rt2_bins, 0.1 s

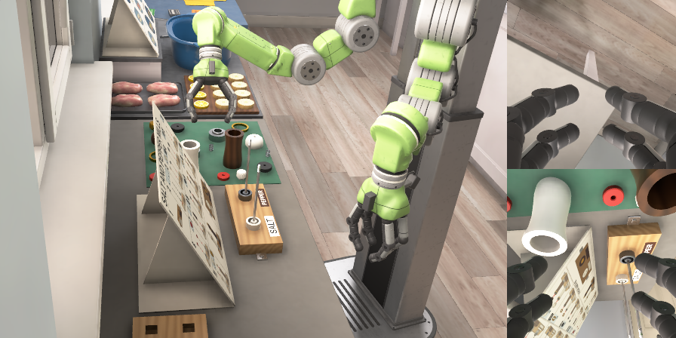R 501 -107 170, 15 59 -79, -97 26 1, 71, tips 18 -43 147, 18 43 147, -18 43 147, -18 -43 147. L 384 502 177, 0 0 -100, -26 97 0, 21, tips 18 18 147, 18 -18 147, -18 -18 146, -18 18 147. Base. Camera 994 1253 887, -36 -78 -51, -92 37 8

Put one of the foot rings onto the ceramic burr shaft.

0 132 114 116 128 129 148 111 128 128 128 128 128 128 128 128 128 128 128 128 128 128 128 128 128 128 212 128 128 128 128 128 128 128 128 128 128 128 128 128 128 128
